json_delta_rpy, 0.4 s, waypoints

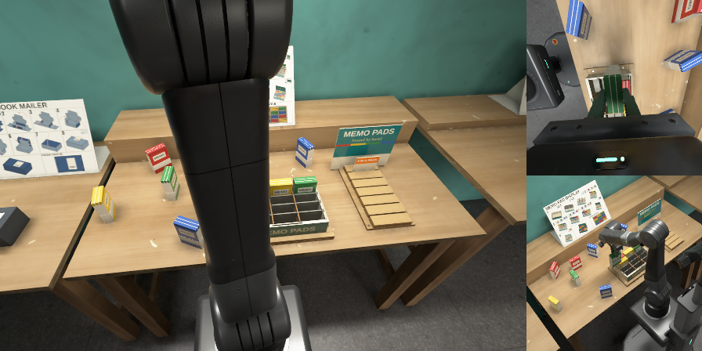R 429 9 239, 3 0 -100, 100 -2 3, 30. Base. Head -6 44. Camera -88 -9 698, 71 -8 -70, -11 -99 0

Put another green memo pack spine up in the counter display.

{"arm": {"position": {"x": -3.3, "y": -136.9, "z": -1.3}, "rotation": {"roll": -0.2, "pitch": -0.9, "yaw": 1.1}, "grip": 0.22}, "base": {"forward": -0.1, "left": -0.1, "turn_left": 0.0}, "head": {"pan": 0.1, "tilt": 0.0}}
